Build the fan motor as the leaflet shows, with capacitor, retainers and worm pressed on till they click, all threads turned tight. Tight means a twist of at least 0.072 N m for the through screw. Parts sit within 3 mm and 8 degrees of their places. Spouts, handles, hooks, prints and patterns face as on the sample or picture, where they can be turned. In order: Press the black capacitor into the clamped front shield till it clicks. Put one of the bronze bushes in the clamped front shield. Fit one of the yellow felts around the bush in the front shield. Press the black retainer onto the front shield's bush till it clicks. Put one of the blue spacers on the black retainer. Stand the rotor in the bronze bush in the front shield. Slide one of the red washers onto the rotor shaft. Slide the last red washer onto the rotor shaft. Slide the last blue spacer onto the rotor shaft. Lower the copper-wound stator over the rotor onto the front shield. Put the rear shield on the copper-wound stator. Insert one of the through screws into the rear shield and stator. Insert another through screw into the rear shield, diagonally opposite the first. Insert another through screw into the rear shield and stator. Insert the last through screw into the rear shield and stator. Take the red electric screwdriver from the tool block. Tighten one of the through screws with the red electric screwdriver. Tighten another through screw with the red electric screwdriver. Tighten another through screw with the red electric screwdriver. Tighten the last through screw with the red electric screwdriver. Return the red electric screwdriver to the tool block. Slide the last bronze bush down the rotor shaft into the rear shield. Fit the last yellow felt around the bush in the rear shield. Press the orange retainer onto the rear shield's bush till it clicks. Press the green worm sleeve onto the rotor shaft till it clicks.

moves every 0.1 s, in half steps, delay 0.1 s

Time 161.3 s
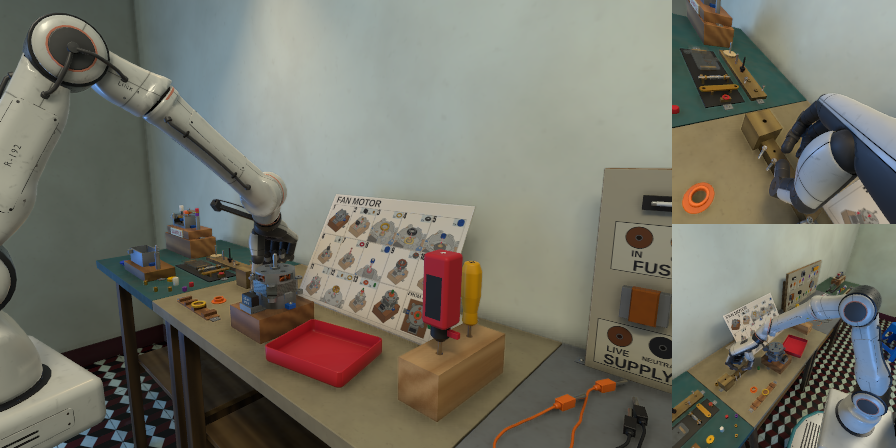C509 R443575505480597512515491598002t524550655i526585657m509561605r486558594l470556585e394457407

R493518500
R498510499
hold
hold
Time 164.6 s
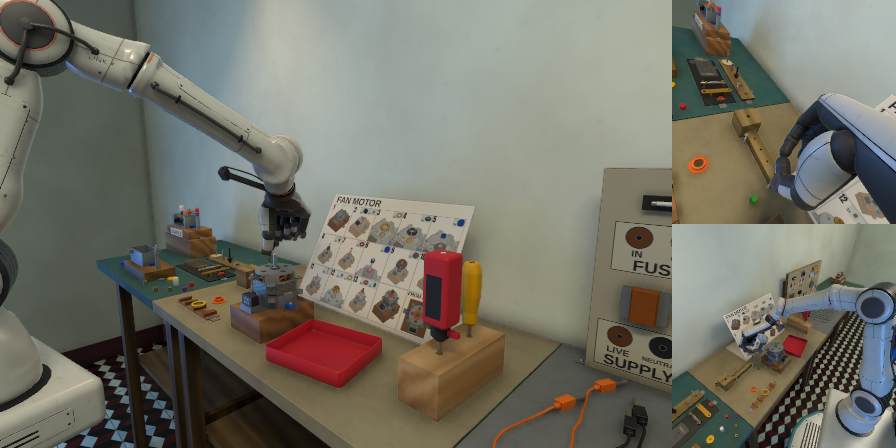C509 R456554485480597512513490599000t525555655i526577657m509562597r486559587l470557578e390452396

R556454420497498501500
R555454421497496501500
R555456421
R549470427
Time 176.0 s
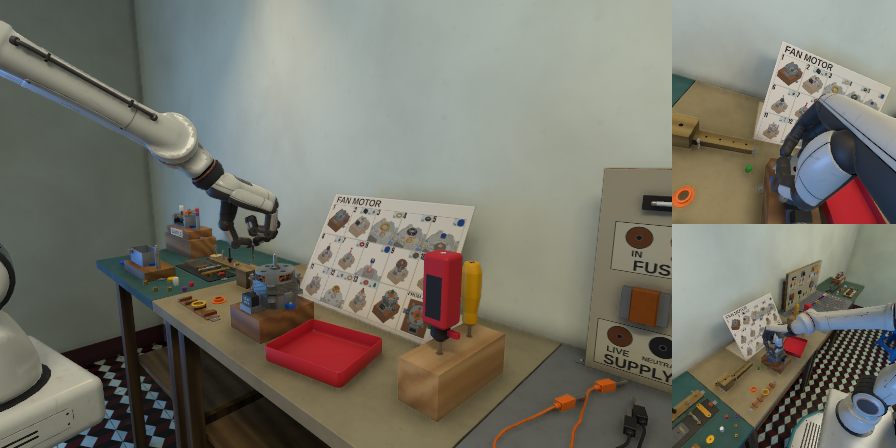C509 R449546464499597523590491542000t524555655i526577657m509562597r486558586l469557578e350449368

R532470433497536501500
R541476436496536502500
R548484440494536501500
R545502450496532500500
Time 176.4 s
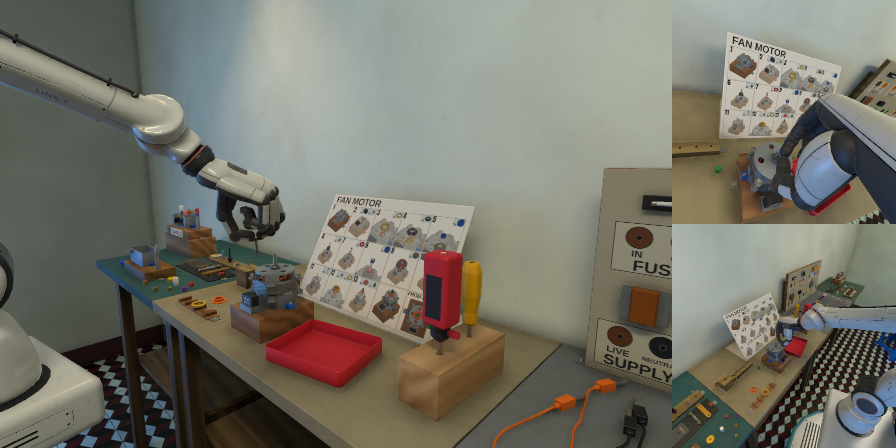C509 R455540449504597523598492516000t524555655i526577657m509562597r486558586l469557578e343451364

R538522460497528498500
R526536473497524501500
R512540488497516501500
R505530496497510498500
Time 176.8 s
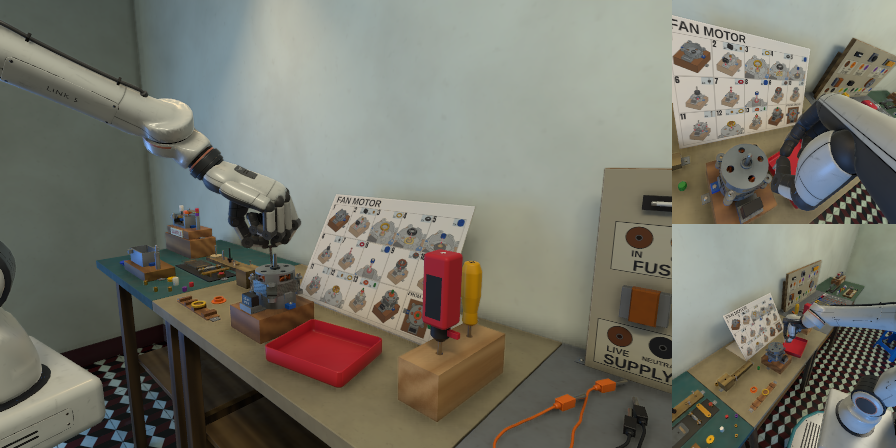C509 R463543440509597521600492495000t524555655i526577657m509562597r486558586l469557578e346450367

R501516498
hold
hold
hold
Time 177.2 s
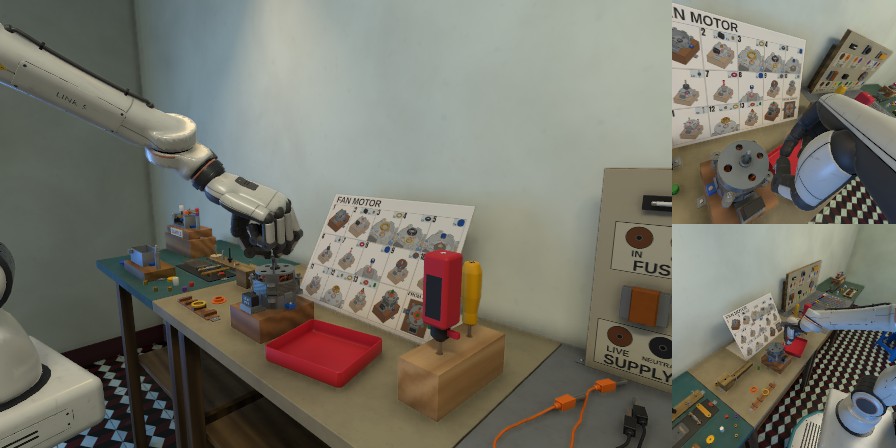C509 R464547440510598519599491490000t524555655i526577657m509562597r486558586l469557578e348449368

hold
hold
R500502500
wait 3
R496510500502500504500
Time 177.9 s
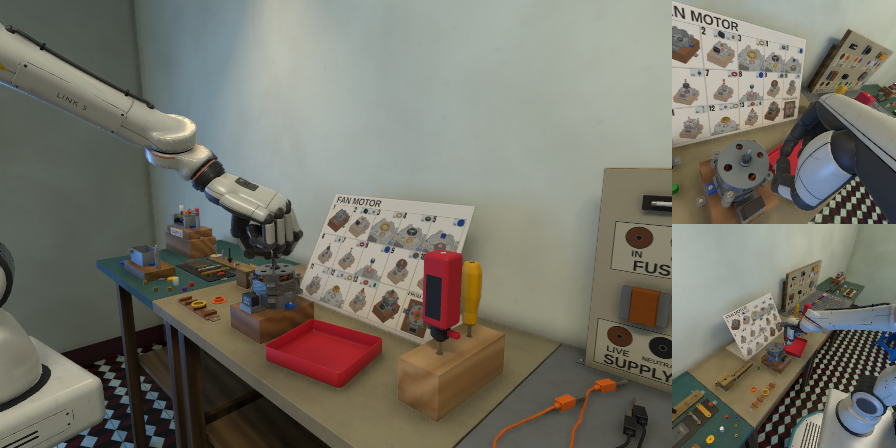C509 R464548440510598519599491490000t524555655i526577657m509562597r486558586l469557578e348449368

R492520502504500505500
R493518500
R497508501
R500506500
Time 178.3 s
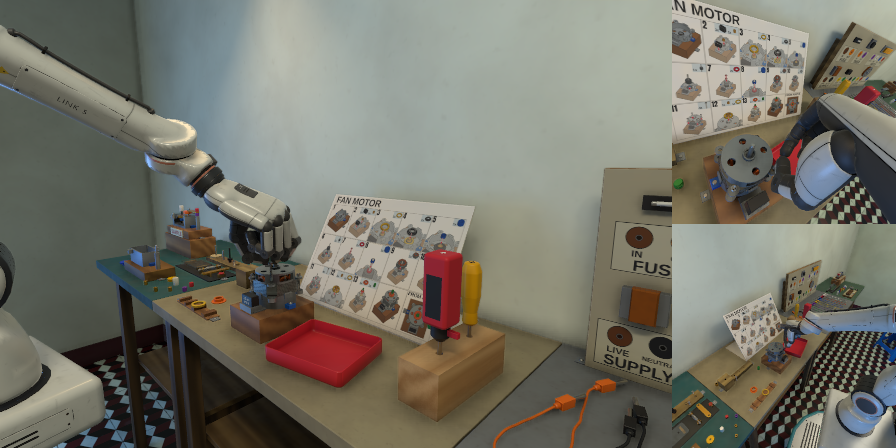C509 R463551440508598521599494490000t524555655i526577657m509562597r486558586l469557578e349449369

R500506500
R500506500
R500504500t499503498i500497499
hold
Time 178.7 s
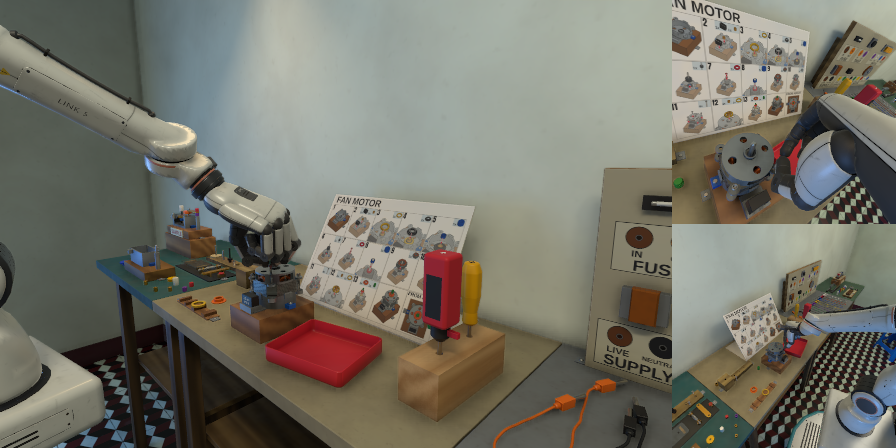C509 R463552440508597521599494490000t524555655i526577657m509562597r486558586l469557578e349449369

hold
R501512498
R499524497503500499500
R499528497504500500500
